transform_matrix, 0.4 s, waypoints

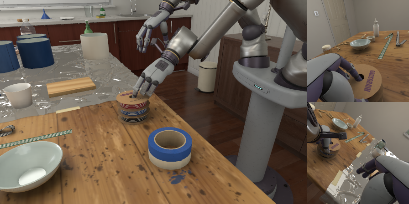R 609 0 185, 0 0 -100, 92 38 0, 106, tips 16 -12 136, 28 115 137, 5 116 138, -18 116 134. L 707 229 71, 44 -14 -89, -50 -86 -12, 11, tips 17 -26 137, 25 -75 138, 6 -32 78, -11 -28 71. Camera 770 892 378, -15 -88 -45, -99 17 -1
right matrix: -0.385 0.923 0.000 0.609 0.923 0.385 0.000 0.000 0.000 0.000 -1.000 0.185; gripper: 0.106; thumb: 0.016 -0.012 0.136; index: 0.028 0.115 0.137; middle: 0.005 0.116 0.138; ring: -0.018 0.116 0.134
left matrix: 0.744 -0.501 0.442 0.707 -0.495 -0.858 -0.139 0.229 0.449 -0.115 -0.886 0.071; gripper: 0.011; thumb: 0.017 -0.026 0.137; index: 0.025 -0.075 0.138; middle: 0.006 -0.032 0.078; ring: -0.011 -0.028 0.071

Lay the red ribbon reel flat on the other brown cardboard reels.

left matrix: 0.744 -0.501 0.442 0.706 -0.496 -0.857 -0.138 0.227 0.448 -0.116 -0.886 0.074; gripper: 0.035; thumb: 0.016 -0.008 0.136; index: 0.026 -0.088 0.138; middle: 0.005 -0.034 0.089; ring: -0.011 -0.029 0.081
